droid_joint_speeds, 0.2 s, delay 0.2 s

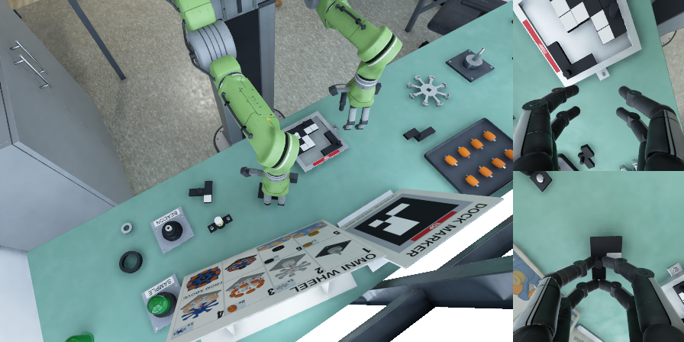R joints 0 -6 43 53 145 109 2, 501 -194 848, 0 0 -100, -80 60 0, 7, tips 18 -11 146, 18 12 146, -18 6 143, -18 -5 143. L joints -11 -19 32 89 46 -127 29, 404 132 878, 1 -2 -100, -89 46 -2, 57, tips 18 37 147, 18 -37 147, -18 -36 146, -18 37 146. Torso joints 829. Base. Camera 741 -349 1589, -40 17 -90, 48 88 -5

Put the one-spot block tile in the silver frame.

[-0.65, -0.13, 0.12, 0.08, -0.09, 0.11, -0.33, 1.00, 0.000, 0.000, 0.000, 0.000, 0.000, 0.000, 0.000, 0.000, 0.000, 0.000, 0.000, 0.000, 0.30, 0.50, -0.27, -0.27, -0.03, 0.01, -2.13, 0.54, 0.000, 0.000, 0.000, 0.000, 0.000, 0.000, 0.000, 0.000, 0.000, 0.000, 0.000, 0.000, 0.000, 0.000, 0.000, 0.00]
